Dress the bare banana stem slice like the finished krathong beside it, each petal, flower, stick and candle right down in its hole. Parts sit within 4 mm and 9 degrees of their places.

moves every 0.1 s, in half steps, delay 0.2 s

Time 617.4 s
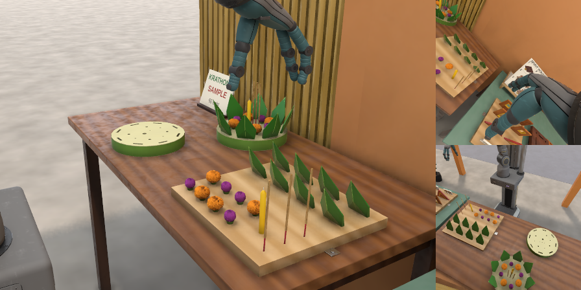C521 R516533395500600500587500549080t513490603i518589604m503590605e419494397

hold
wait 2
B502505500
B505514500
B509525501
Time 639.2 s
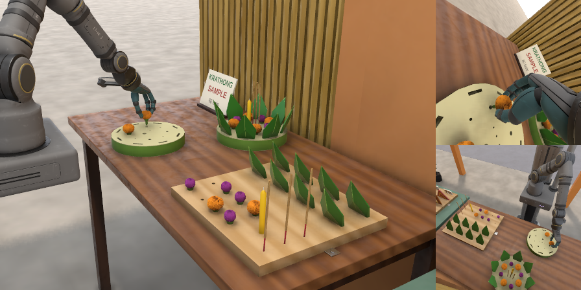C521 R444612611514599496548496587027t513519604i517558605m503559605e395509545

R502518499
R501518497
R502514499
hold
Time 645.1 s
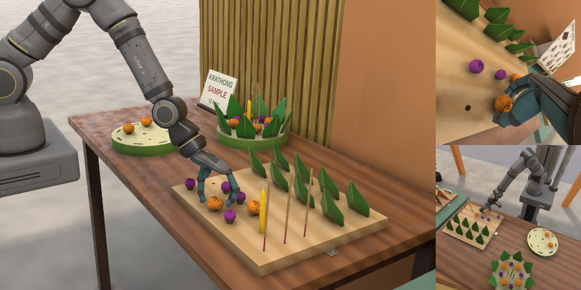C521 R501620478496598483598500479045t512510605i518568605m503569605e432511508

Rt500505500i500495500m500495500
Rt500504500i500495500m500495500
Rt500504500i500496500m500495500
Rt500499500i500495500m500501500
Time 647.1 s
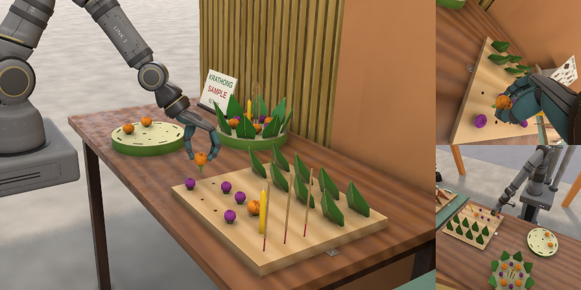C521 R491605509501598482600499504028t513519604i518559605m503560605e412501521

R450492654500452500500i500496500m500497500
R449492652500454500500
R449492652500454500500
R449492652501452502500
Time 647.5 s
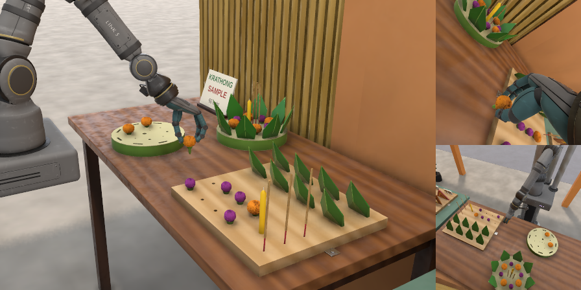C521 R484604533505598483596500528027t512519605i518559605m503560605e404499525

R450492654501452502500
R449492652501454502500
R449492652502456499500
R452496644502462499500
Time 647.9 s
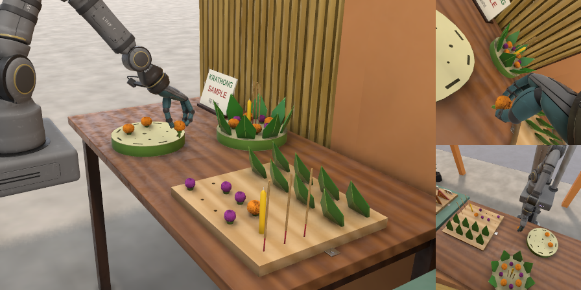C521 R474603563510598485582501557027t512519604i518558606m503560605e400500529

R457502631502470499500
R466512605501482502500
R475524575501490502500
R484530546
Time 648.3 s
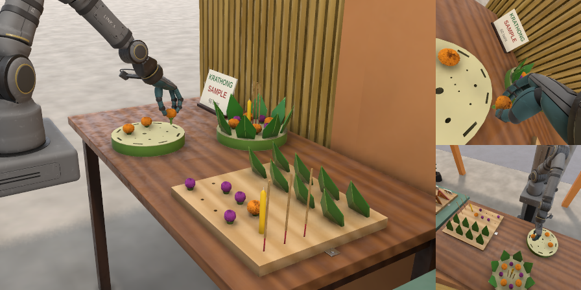C521 R466602589514598488566500575027t512519604i518558606m503559605e399503536

R492532523502498499500
R499524507
R502514499
hold
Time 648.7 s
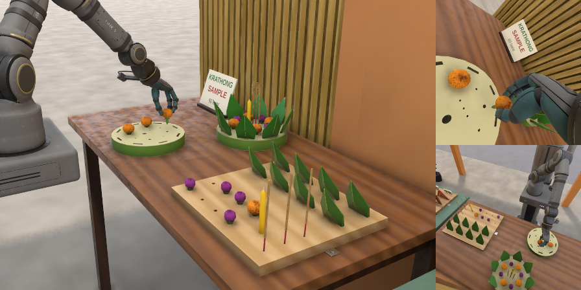C521 R462607599513598488563501578026t512519604i518558606m503559605e399508543

hold
hold
R501508497509500501500
R500516496515500500500
R500520496
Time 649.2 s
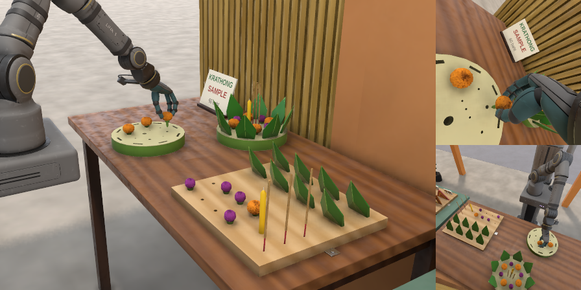C521 R462609600514598489563500578026t512519604i518558606m503559605e399509543

R501518497
R499518498503500501500
R499518498
R501518497
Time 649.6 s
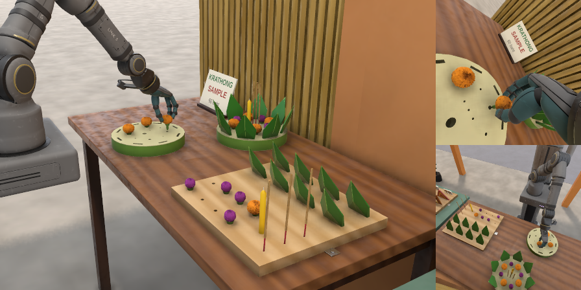C521 R462612599514599495562495578026t512519604i518557606m503559605e403509542

R500518500
R502516499
R502512499
R502506499
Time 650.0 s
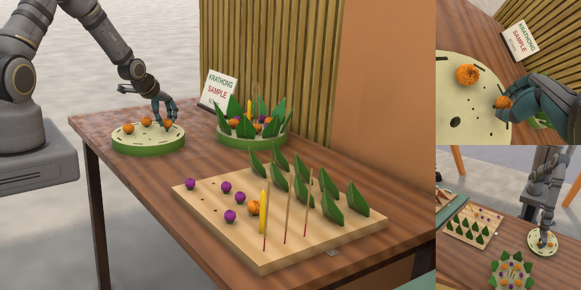C521 R462615599514599496563495578026t512519604i518557606m503559605e404510543

hold
hold
hold
R501500497
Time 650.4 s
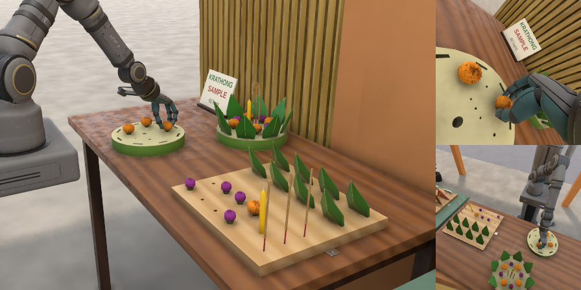C521 R462617600514599496563495578026t512519604i518557606m503559605e405511544

Rt500501500i500499500m500499500
Rt500499500i500501500m500501500
Rt500498500i500502500m500502500
Rt500498500i500502500m500502500
Rt500497500i500503500m500503500
Rt500495500i500507500m500505500
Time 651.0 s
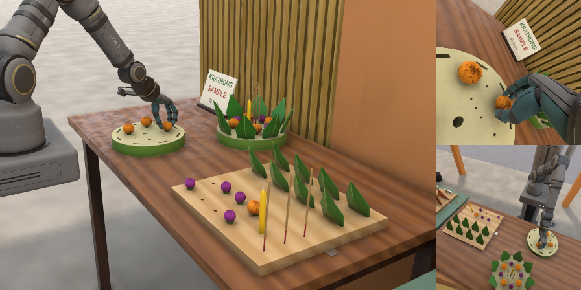C521 R462617599514599496563495578029t512518604i518559606m503560606e405511544

Rt500493500i500509500m500507500
hold
hold
hold
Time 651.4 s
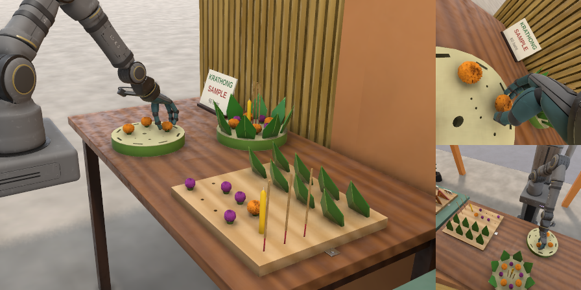C521 R462617599514599496563495578039t512513604i518565606m503566606e405511544

hold
R502496499t501500500
R502484499
R501468497
R504450490
R511440476
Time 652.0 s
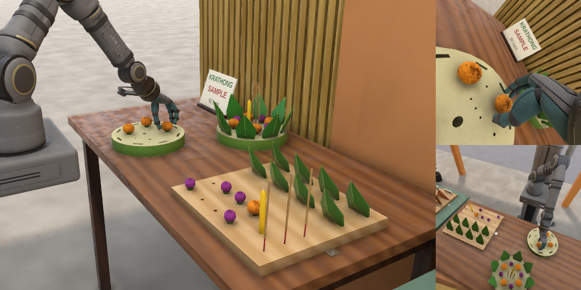C521 R462617599514599496563495578046t512510604i518569606m503569606e405511544

R528444447500504500500
R542458415498508501500
R559474386498514501500
R566484368498518501500
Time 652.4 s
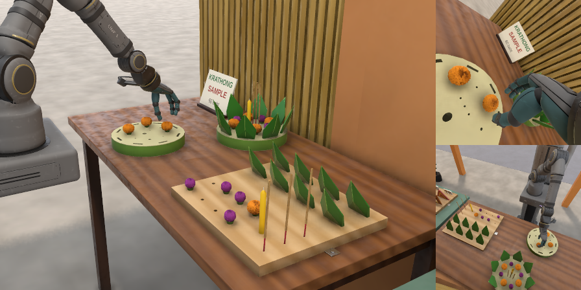C521 R463607596514599496563495578046t513510604i518569606m503569606e403506538

R571490359497522499500
R570492358497524499500
R572492357496526502500
R572492357496526502500
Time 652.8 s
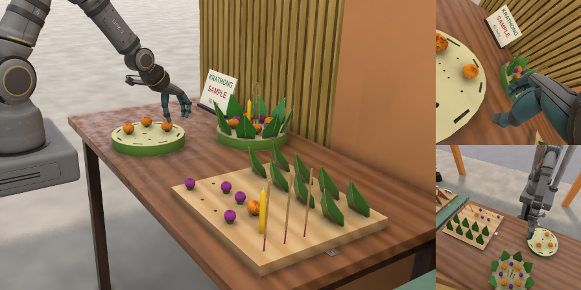C521 R472604578513599494569495572046t513510604i518569606m503569606e408501525

R573492354496526502500
R571492355498526501500
R571492355498526501500
R571492355498526501500
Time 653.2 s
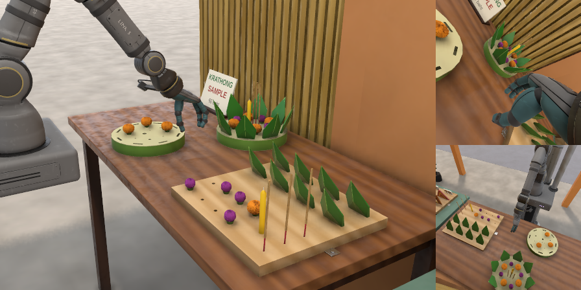C521 R486602550511599490580497560046t513510604i518569606m503569606e413499513

R573494354496526502500
R573492354496528502500
R574492356496528502500
R572492357498526501500
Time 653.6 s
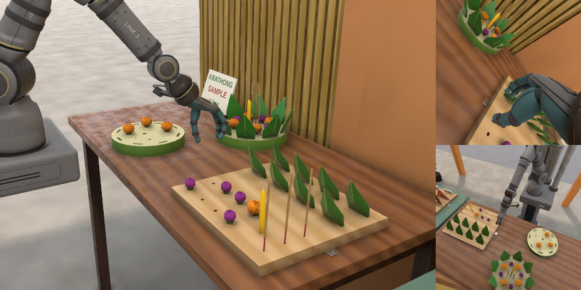C521 R496601528509599488588498548046t513510604i518569606m503569606e418500501

R570494358498524501500
R568494358498522501500
R564498369498518501500
R556504385497514499500
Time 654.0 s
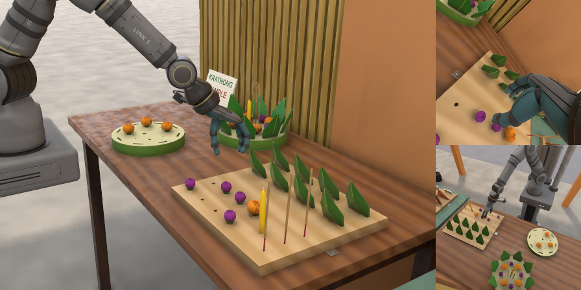C521 R510600499506599485595500532046t513510604i518569606m503569606e423504490

R543516410
R530524437
R518528464500502500500
R508526484
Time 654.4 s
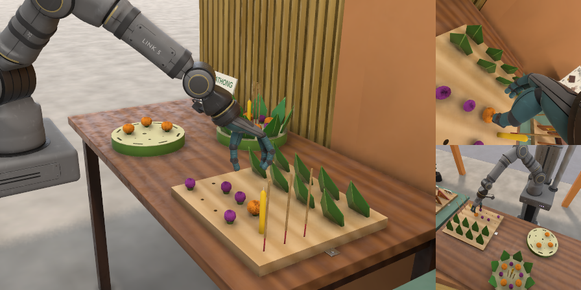C521 R519600480504599483597500524046t513510604i518569606m503569606e428512480

R503518497
hold
hold
hold
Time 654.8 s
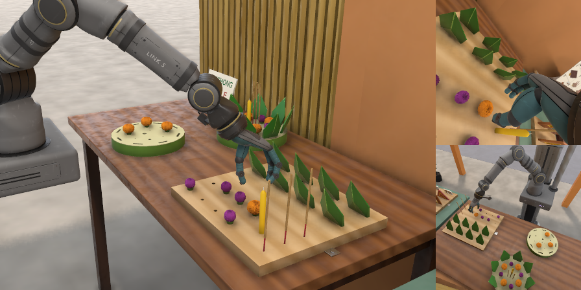C521 R522605473503599483597500522046t513510604i518569606m503569606e430516477

R499516498
R498534496
R498556496
R499564498
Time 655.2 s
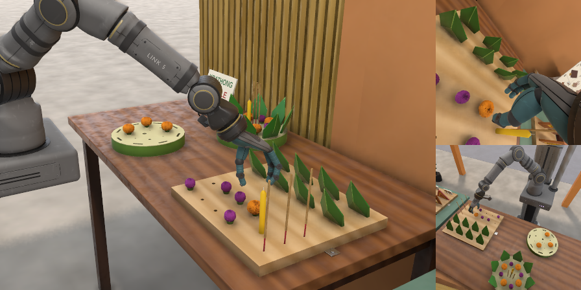C521 R522607473504599483597500522046t513510604i518569606m503569606e430516477

R500562500
R500550500
R500530500
R501512502499498498500
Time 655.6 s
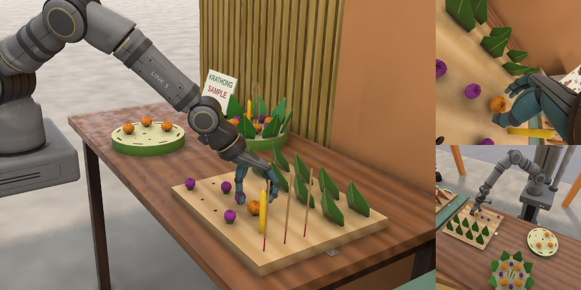C521 R522617473504599483598500522046t513510604i518569606m503569606e434521476

hold
hold
hold
R500500500t500505500i500495499m500494499
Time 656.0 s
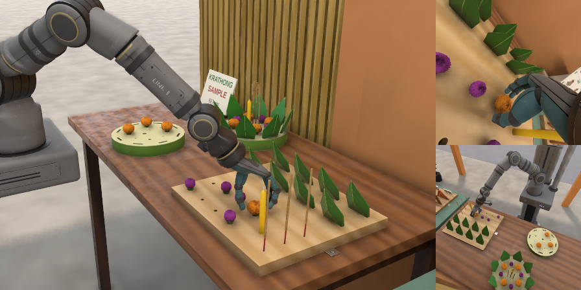C521 R522620473504598483597500523046t513510604i518569606m503569606e435523476

hold
Rt500505500i500495500
Rt500504500i500495500m500495500
Rt500504500
Rt500504500i500495500m500496500
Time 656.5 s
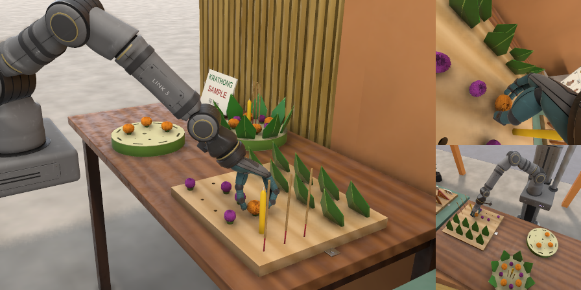C521 R522620473504598483597500523036t513515604i518564605m503563605e435523476

Rt500499500i500495500m500501500
Rt499500500i500501500m501500500
Rt500505499i500499499m501499499
Rm500498500
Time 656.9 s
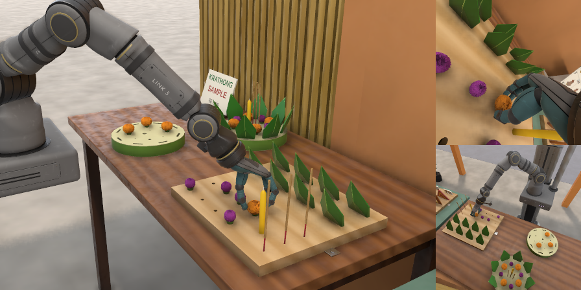C521 R522620473504598483597500523032t513515605i518559605m503561605e435523476

R500488500
R500470500t500503500i500498500
R498448505
R494432511m500497499
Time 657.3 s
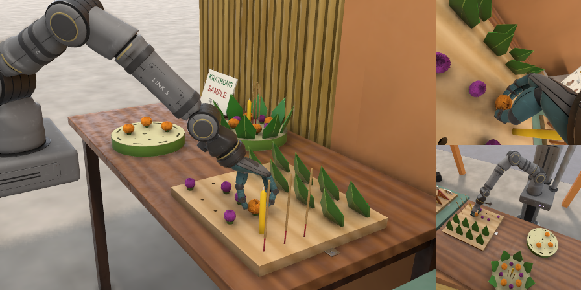C521 R522619473504598483597500523031t513517604i518560605m503561605e435523476

R480428530500496500500t500504499i500498500
R461438558500492500500
R441456588500482500500
R427474609501474502500
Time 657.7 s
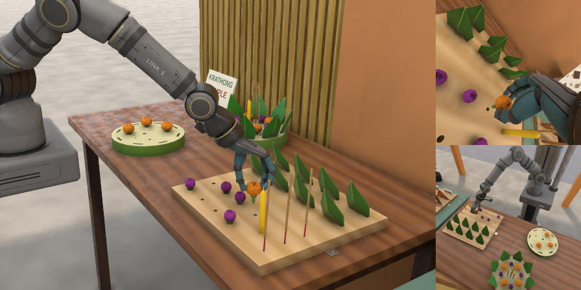C521 R520608476505598483597499524030t513517604i518559605m503560605e431517477

R419486621499464503500i499497500
R416494624501460502500t500504500
R415496627500458500500m501497500
R415498627501458502500t500505499i500497499
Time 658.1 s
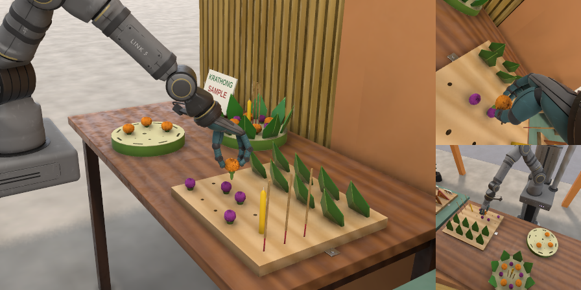C521 R508603494507598484592500539029t513518604i518559605m503560605e423507482

R415496629500456500500
R415498629501456502500
R416496626501456502500
R416498626501458502500
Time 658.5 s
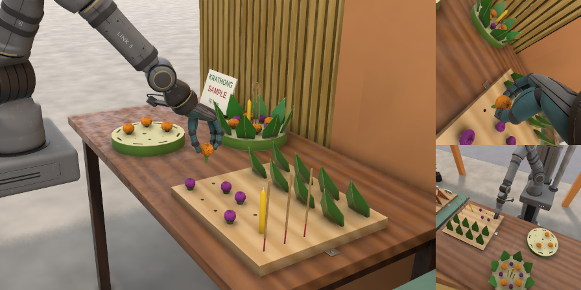C521 R495603514511598485581500559028t513518604i517558605m504559605e417502485

R416498626501458502500
R415498627502458499500
R415496627503456501500t499504500i500498500
R416496626503456501500
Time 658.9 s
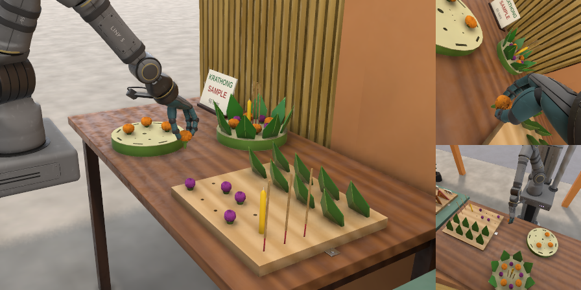C521 R480602536514598488563500577028t513518604i518558605m504559605e414499490

R417496624501458502500m500497499
R417498624500462500500
R423502615500470500500
R432508602500478500500
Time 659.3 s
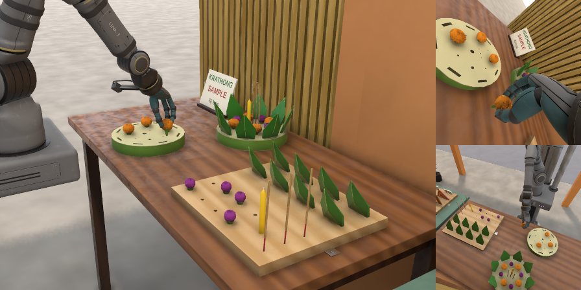C521 R464601561516598493538500592028t512518604i518558605m504559605e414499496

R447518581501488502500
R461528558
R476532536502498499500
R489532515
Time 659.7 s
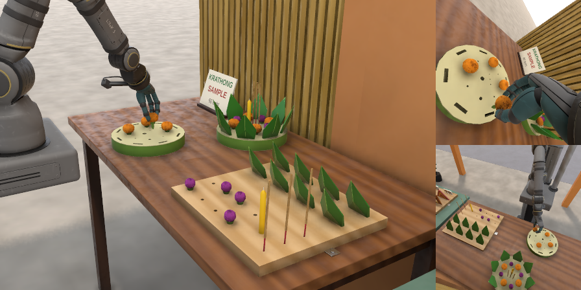C521 R453603578517598495527500596027t512518604i518558605m504559605e413498508

R496524506500498500500
hold
hold
hold
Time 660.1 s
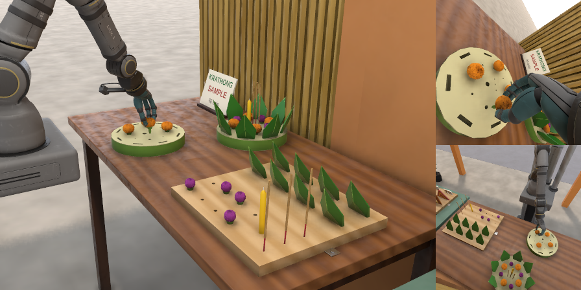C521 R450609582517598496526500597027t512518604i518558605m504559605e414500515

hold
R502510495506500504500
R502516495513500505500
R502520495513500505500
R501518497508500503500
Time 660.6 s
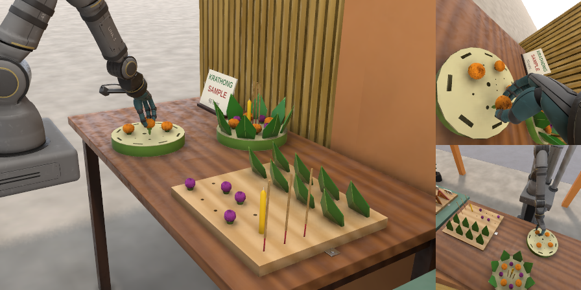C521 R450610581516599497526499597027t512518604i518558605m504559605e416501515

R500516500
R502518499
R500518500
R502518499
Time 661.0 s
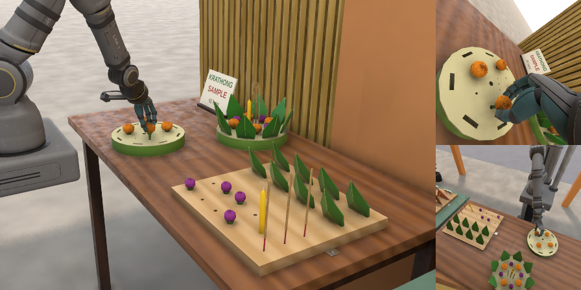C521 R450613581514599502526495596027t512518604i518558605m504559605e421503513

R502516499
R500514500
hold
hold
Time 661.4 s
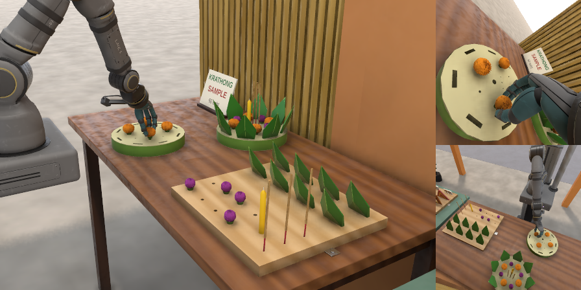C521 R450616581514599502526495597027t512518604i518558605m504559605e423505514

R501500497t501504499
hold
hold
Rt500503500i500499500m500498500
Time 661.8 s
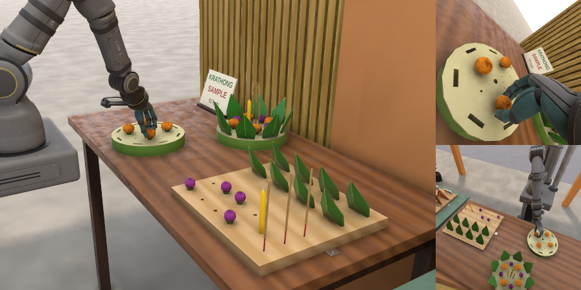C521 R450617581514599502526495597027t513518604i518558605m504559605e424506515

Rt500501500m500499500
Rt500499500i500501500m500501500
Rt500499500i500501500m500502500
Rt500498500i500502500m500502500
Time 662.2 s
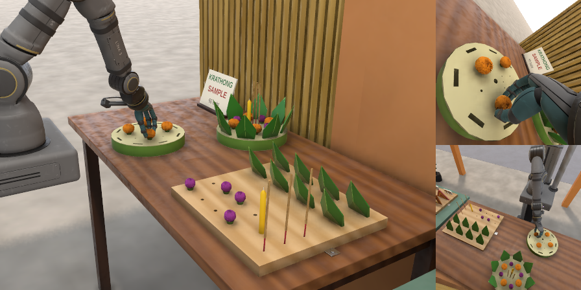C521 R450617581514599502526495597028t513518604i518558605m504559606e424506515

Rt500497500i500503500m500503500
Rt500494500i500507500m500506500
Rt500493500i500508500m500507500
Rt500495500
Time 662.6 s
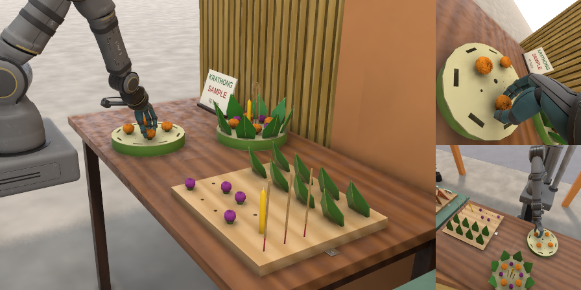C521 R450617581514599502526495597033t513515604i518561605m504562606e424506515

hold
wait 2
R500496500
R500486500
R502470499
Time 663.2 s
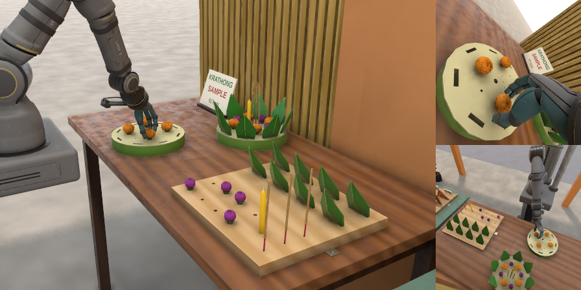C521 R450617581514599502526495597046t513510604i518568605m504568606e424506515

R506452493
R512444482500502500500
R530450457500506500500
R549466432500514500500
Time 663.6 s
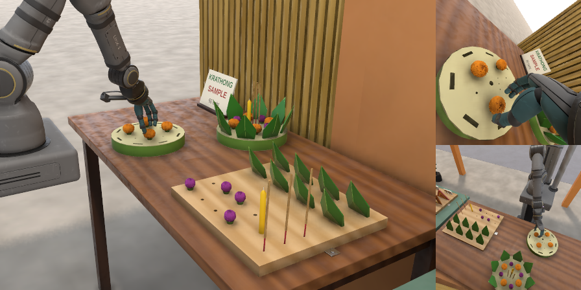C521 R451611581514599502526495596046t513510604i518568605m504568606e421503513

R568484404498526501500
R581496388497536499500
R587502377496542500500
R590506373496546500500
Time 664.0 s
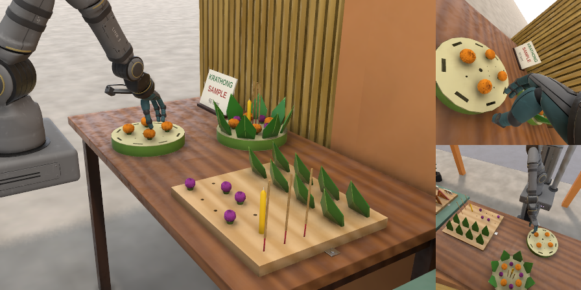C521 R457606571514599500533495594046t513510604i518568605m504568606e418500502

R589506371496548500500
R590506373496548500500
R590506373496548500500
R592506372496548500500
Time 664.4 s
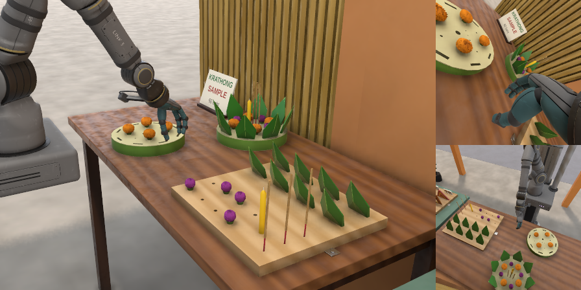C521 R474607546513599494559497580046t513510604i518568605m504568606e417500495

R590506373496546500500
R590506373496546500500
R588508374496544500500
R584512380496540500500
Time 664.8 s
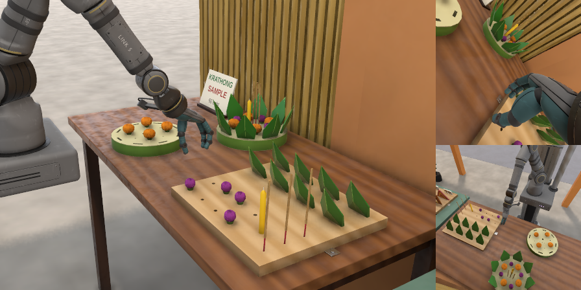C521 R488608526511599489578498563046t513510604i518568605m504568606e419501492

R571522396496528502500
R557532420498516501500
R536544450
R518550475499504498500
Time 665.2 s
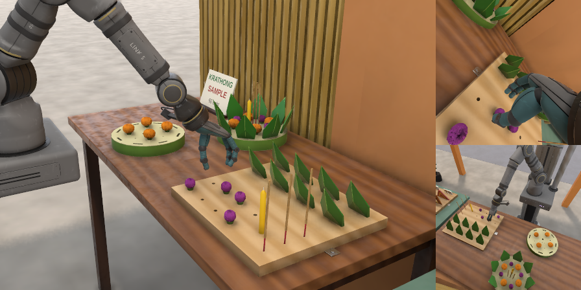C521 R503611503507599485591500542046t513510604i518568605m504568606e424506489

R506546493
R502536499
R500520500
hold
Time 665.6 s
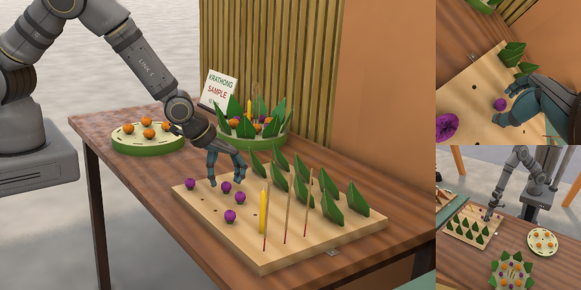C521 R507619498507599484592500539046t513510604i518568605m504568606e430512486

R500502500
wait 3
Rt500504500i500497500m500497500
Rt500506500i500495500m500495500
Ri500495500m500494500
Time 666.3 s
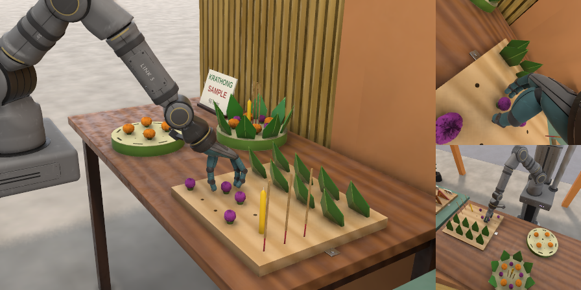C521 R507621498507598484592500539046t513510604i518568605m504568606e432513487

Rt500505500i500495500m500494500
Rt500504500i500495500m500494500
Rt500504500i500495500m500494500
Rt500504500i500495500m500494500
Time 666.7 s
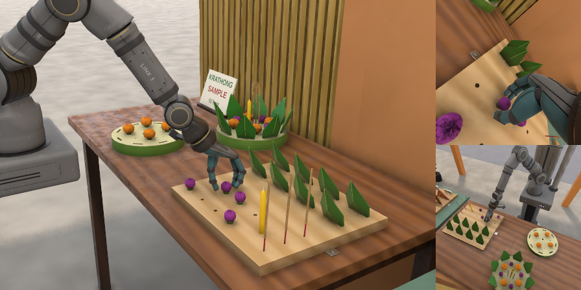C521 R507621498507598484592500539033t513516605i518562605m504562606e432513487

Rt500504500i500494500m500494500
Rt500504500i500495500m500494500
Rt500505500i500494500m500496500
Rt500505500i500494500m500500499
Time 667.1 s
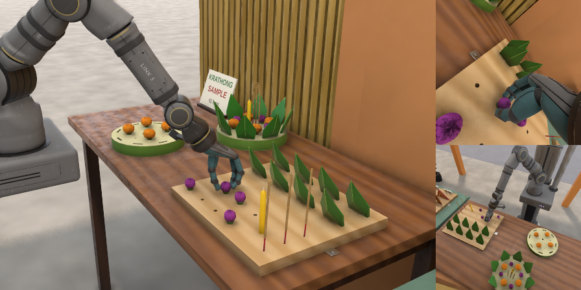C521 R507621498507598484592500539022t513520605i518556606m504555606e432513487

Rt500501500i500499500m500498499
Rt500505499i500497499m500496499
hold
R500496500t500504499
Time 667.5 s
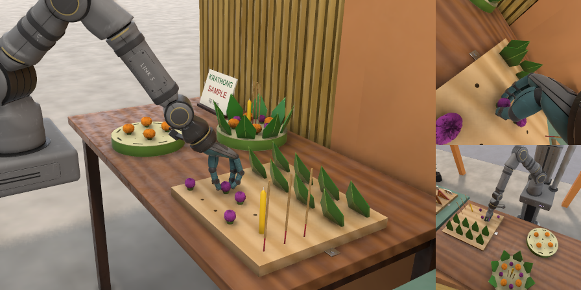C521 R507621498507598484592500539019t513522605i518553606m504554606e432513487

R500478500
R499458503
R494438511500498500500m500498499
R481434527500494500500
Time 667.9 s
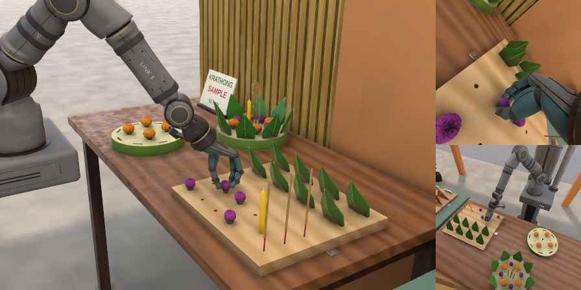C521 R507619498507598484592500539017t513522605i518552606m504552606e431513487

R462442555500482500500
R440458584500468500500
R422474609501448502500
R413484623501430502500t500506499i500496499m500497499
